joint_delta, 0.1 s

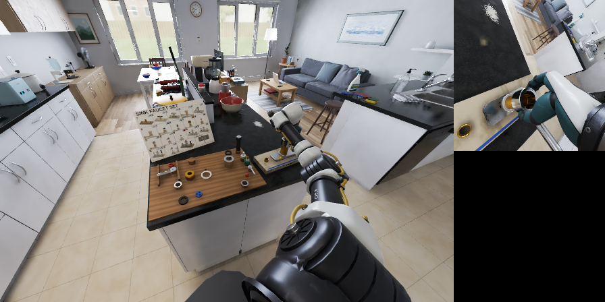R joints 23 65 61 29 -79 46, 346 -781 139, -11 3 -99, 27 -96 -6, 48, tips 16 13 124, 24 77 125, 7 75 126, -10 43 56, -22 42 51. Torso joints 419. Base. Head -42 38. Camera 57 -65 624, 58 -52 -63, -67 -74 0

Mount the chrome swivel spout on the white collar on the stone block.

R502490490491509498485t503533492i498483497m500484495r500500500l501500500 B500500500
